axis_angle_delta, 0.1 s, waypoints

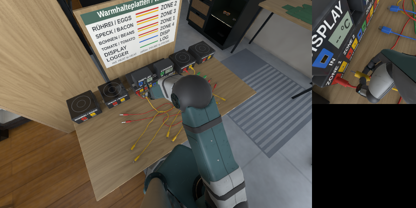R 274 582 839, -37 64 -67, 78 -18 -60, 1, tips 17 35 106, 18 57 109, 6 45 63. Base. Head 42 62. Camera -12 216 1579, 35 31 -88, 67 -75 0

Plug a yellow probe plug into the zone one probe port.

position: 0.2 0.4 -1.0; rotation: 0.43 -0.89 0.16 0.4; gripper: 0.0; thumb: 0.3 1.5 -0.8; index: 0.3 -1.5 -1.0; middle: 0.0 0.0 0.0
base: -0.1 0.0 0.0
head: -1.1 -0.1
